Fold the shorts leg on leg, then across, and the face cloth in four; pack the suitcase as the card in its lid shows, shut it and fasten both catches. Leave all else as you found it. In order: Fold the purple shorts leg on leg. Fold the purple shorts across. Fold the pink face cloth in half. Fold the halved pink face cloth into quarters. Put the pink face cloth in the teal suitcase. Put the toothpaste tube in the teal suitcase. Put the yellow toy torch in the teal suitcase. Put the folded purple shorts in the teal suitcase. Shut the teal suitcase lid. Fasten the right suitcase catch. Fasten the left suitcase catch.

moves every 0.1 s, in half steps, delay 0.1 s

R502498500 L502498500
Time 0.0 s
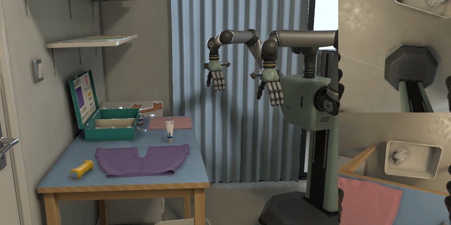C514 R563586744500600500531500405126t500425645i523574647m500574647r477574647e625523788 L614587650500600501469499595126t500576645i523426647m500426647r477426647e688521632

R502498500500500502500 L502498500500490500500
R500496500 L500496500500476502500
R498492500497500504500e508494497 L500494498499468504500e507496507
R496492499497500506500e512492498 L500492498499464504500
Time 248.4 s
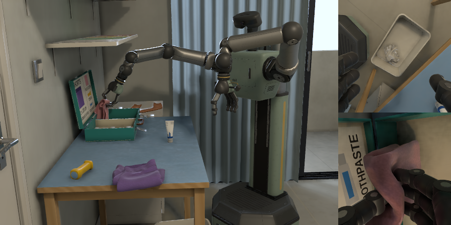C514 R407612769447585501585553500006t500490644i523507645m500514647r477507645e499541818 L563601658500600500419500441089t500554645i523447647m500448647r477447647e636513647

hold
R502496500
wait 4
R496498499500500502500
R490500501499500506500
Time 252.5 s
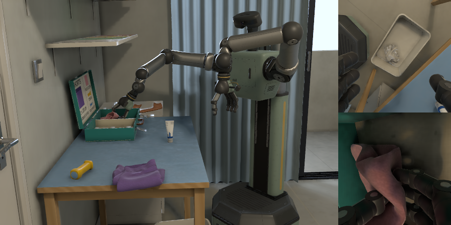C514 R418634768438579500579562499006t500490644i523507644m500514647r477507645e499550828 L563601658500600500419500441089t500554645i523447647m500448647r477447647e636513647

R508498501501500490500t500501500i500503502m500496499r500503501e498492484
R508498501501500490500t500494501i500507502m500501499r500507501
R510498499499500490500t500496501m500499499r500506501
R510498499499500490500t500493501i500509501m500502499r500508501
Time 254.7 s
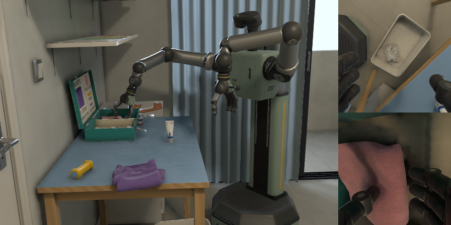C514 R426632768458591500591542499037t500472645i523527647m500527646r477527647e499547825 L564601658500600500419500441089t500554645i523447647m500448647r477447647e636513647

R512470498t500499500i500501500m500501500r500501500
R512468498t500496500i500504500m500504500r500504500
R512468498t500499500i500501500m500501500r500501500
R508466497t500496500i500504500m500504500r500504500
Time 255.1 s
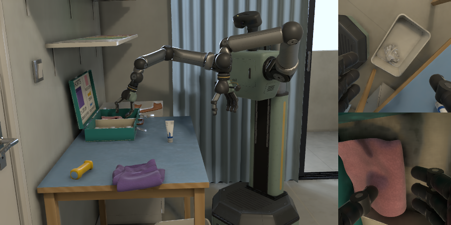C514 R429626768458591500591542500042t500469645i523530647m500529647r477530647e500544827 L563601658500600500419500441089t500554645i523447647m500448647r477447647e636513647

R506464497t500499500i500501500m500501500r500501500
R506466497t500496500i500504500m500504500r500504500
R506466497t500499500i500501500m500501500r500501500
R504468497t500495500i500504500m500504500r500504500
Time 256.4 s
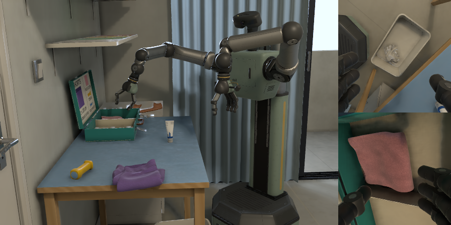C514 R431614766458591499591542494058t500461645i523537647m500537646r477537647e501539827 L563601658500600500419500441089t500554645i523447647m500448647r477447647e636513647

R519484490488516498500
R519484490488518498500t500499500m500501500r500501500
R520482489488518498500
R520482487488518496500e503488494
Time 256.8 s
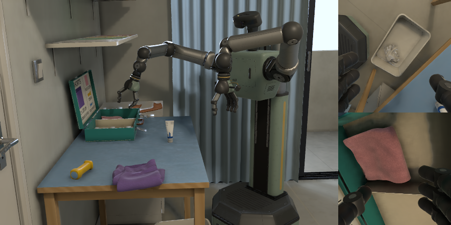C514 R435611763459591497590540480059t500461645i523538647m500538646r477538647e502538828 L563601658500600500419500441089t500554645i523447647m500448647r477447647e636513647

R522484487486520496500e505480495
R522484487486520496500t500499500i500501500
R522484487486520496500
R522486487484522496500
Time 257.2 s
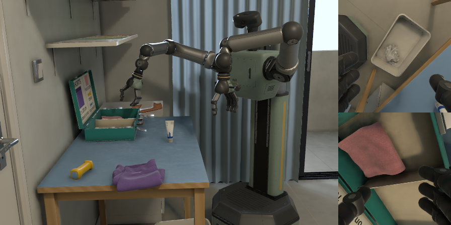C514 R439607760460592494586535463060t500461645i523538647m500538646r477538647e503535829 L564601658500600500419500441089t500554645i523447647m500448647r477447647e636513647

R524486485484522496500e504492501
R524490485485522494500t500499500i500501500m500501500r500501500e506484499
R524490483483524494500e504490501
R524492483483524494500
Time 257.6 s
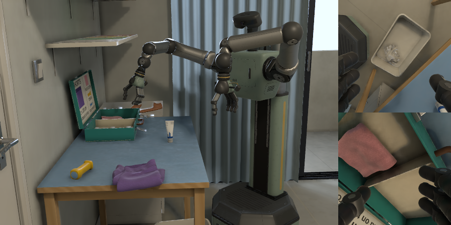C514 R443605757462592489580527446060t500460645i523539647m500538646r477538647e504534830 L563601658500600500419500441089t500554645i523447647m500448647r477447647e636513647

R524496483483524494500
R525498481483524494500t500499500m500501500
R525496479481524491500
R525496479481524491500
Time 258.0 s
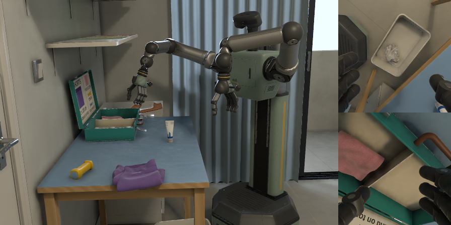C514 R448604753464592484569515429061t500460645i523539647m500539646r477539646e504534831 L563601658500600500419500441089t500554645i523447647m500448647r477447647e636513647

R525496479481526491500
R525496479479526489500i500501500r500501500
R525496477480526487500
R527498477480526487500
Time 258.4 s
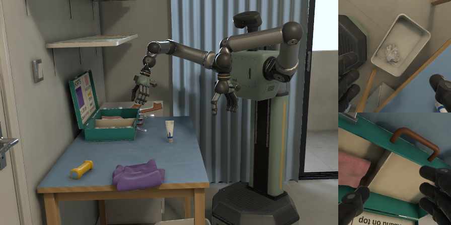C514 R453604748466591477554499416062t500459645i523539647m500539646r477539646e503536833 L564601658500600500419500441089t500554645i523447647m500448647r477447647e636513647

R527498477480526487500
R525498477478526487500t500499500i500501500m500501500r500501500
R526496475478526487500
R528496475478526485500e499506504
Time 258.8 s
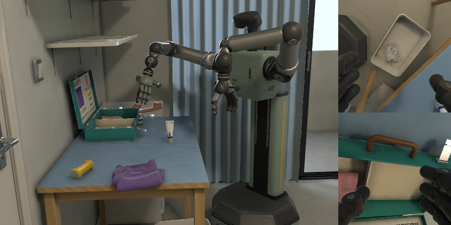C514 R459604742469590469536481409062t500459645i523540647m500539646r477540646e503539834 L564601658500600500419500441089t500554645i523447647m500448647r477447647e636513647

R528498475480524485500
R526498475478526483500t500499500m500501500
R526498475478526481500
R526496475478524481500
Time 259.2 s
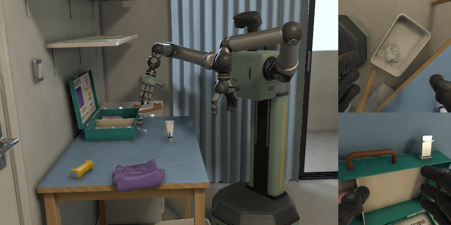C514 R464604737473588460514463408064t500459645i523540647m500540646r477540646e503541836 L564601658500600500419500441089t500554645i523447647m500448647r477447647e636513647

R526498475478524483500
R525498479480522483500
R516498488487514488500
R507498495
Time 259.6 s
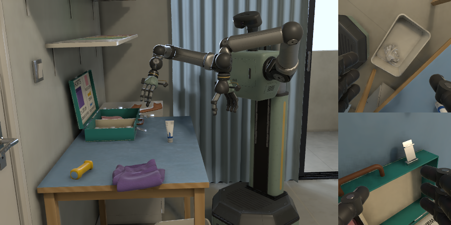C514 R469603731476584451492448415064t500458645i523540647m500541646r477540646e503544838 L564601658500600500419500441089t500554645i523447647m500448647r477447647e636513647

hold
hold
R511498491491508493500t500499500i500501500r500501500
R521498481482518483500
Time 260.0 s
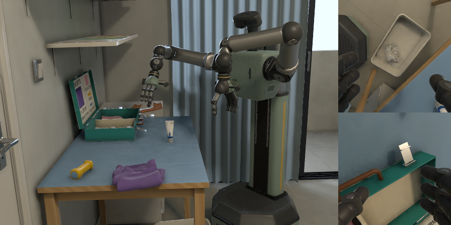C514 R469603730477583450489447416064t500458645i523540647m500541646r477540646e503545838 L563601658500600500419500441089t500554645i523447647m500448647r477447647e636513647

R525500479479522479500
R525500479479524477500i500501500m500501500r500501500
R525502479479522477500e501512508
R527502479479520477500
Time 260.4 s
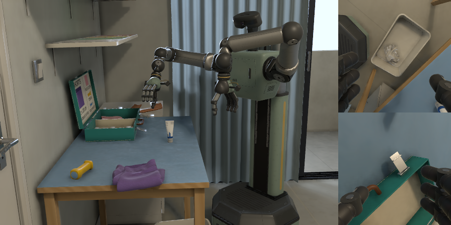C514 R474604726480579442468438428065t500458645i523541647m500541646r477541646e503548840 L564601658500600500419500441089t500554645i523447647m500448647r477447647e636513647

R525504481479520475500
R525508481479520475500t500499500i500501500r500501500
R523510481479518475500
R525512481479518473500
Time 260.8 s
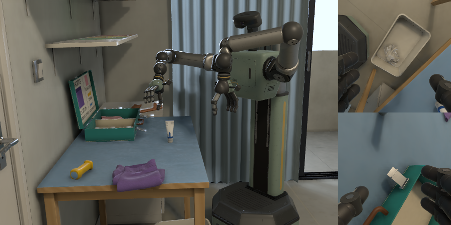C514 R479605721484572433447436444066t500457645i523541647m500541646r477541646e503552843 L564601658500600500419500441089t500554645i523447647m500448647r477447647e636513647

R524510483481518473500
R522510483481516475500t500499500m500501500
R522514483481514475500
R520516483481514475500
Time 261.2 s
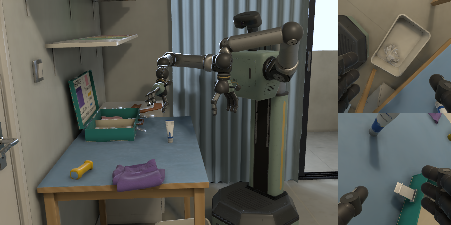C514 R484607716488564424428442462066t500457645i523542647m500541646r477542646e503557845 L564601658500600500419500441089t500554645i523447647m500448647r477447647e636513647

R520516483481514473500
R520514483481512475500t500499500i500501500m500501500r500501500
R522516483481510477500
R520516483481508477500e500518500
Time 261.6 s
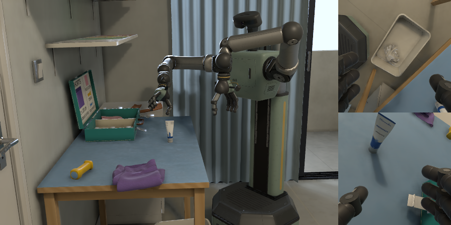C514 R488611712491555417415453477068t500456645i523542647m500542646r477542646e504563847 L563601658500600500419500441089t500554645i523447647m500448647r477447647e636513647

R519516482483508478500e499520494
R517516482483508478500r500501500e499526494
R517516480483506480500
R517516480484506482500
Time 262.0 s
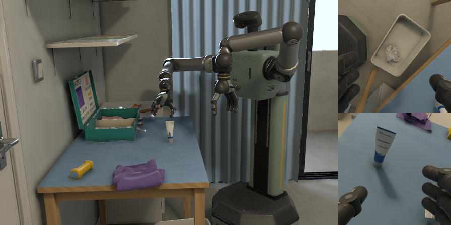C514 R492615708494545411407466489068t500456645i523542647m500542646r477542646e504568847 L564601658500600500419500441089t500554645i523447647m500448647r477447647e636513647

R517514480484504482500
R515514482484504484500t500499500i500501500m500501500
R513516482484504484500
R513518480486504486500
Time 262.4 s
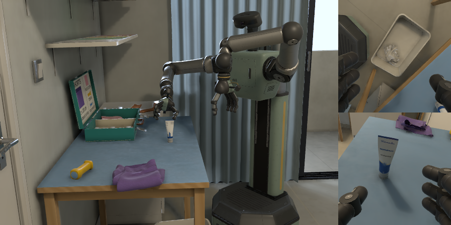C514 R495618703497535406403478495069t500456645i523543647m500543646r477543646e504574845 L564601658500600500419500441089t500554645i523447647m500448647r477447647e636513647

R513518480486502486500
R511518479486502486500t500499500i500501500m500501500r500501500
R511518479485502488500
R511518481485502490500
